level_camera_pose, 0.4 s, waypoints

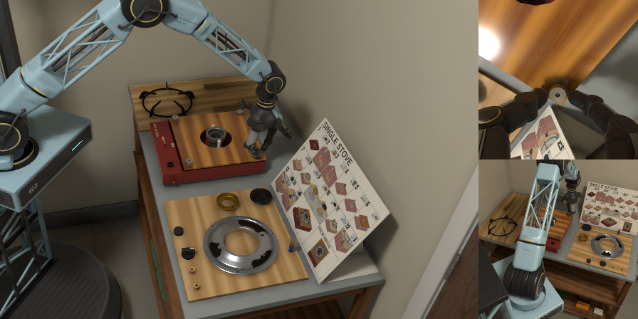R 161 1141 1379, 0 100 -1, 66 1 75, 27, tips 0 -26 176, 30 124 158, 0 24 178, -30 121 160. Base. Camera 1247, 5 65 75, 100 -8 0
R540785595500600499566501575027t500500500i500500500m500500500r500500500 B500500500

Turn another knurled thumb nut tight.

R540785595500600499494501600027i500501499r500504497
